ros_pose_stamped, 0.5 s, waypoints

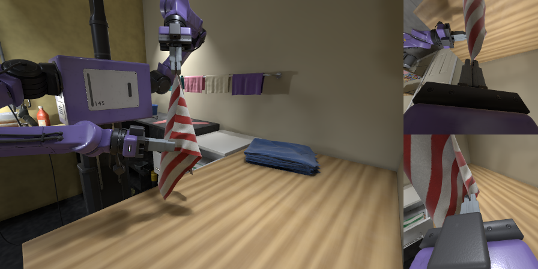R 486 4 1060, 47 86 -18, 88 -48 1, 2. L 449 63 1277, 32 -27 -91, 64 77 0, 5. Base. Camera 900 -298 1230, -67 70 -26, 72 69 1
right_pose: {position: {x: 0.4856, y: 0.0042, z: 1.0596}, orientation: {x: -0.661, y: -0.394, z: -0.551, w: 0.323}}
right_gripper: {position: 0.0020}
left_pose: {position: {x: 0.4494, y: 0.0625, z: 1.2775}, orientation: {x: 0.334, y: 0.918, z: -0.074, w: 0.202}}
left_gripper: {position: 0.0055}
base: {forward: 0.0000, left: 0.0000, turn_left: 0.000}

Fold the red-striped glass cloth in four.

right_pose: {position: {x: 0.4691, y: -0.0336, z: 1.0798}, orientation: {x: -0.684, y: -0.464, z: -0.469, w: 0.312}}
right_gripper: {position: 0.0003}
left_pose: {position: {x: 0.4455, y: 0.0749, z: 1.2732}, orientation: {x: 0.409, y: 0.887, z: -0.091, w: 0.194}}
left_gripper: {position: 0.0000}
base: {forward: -0.0001, left: 0.0000, turn_left: 0.000}
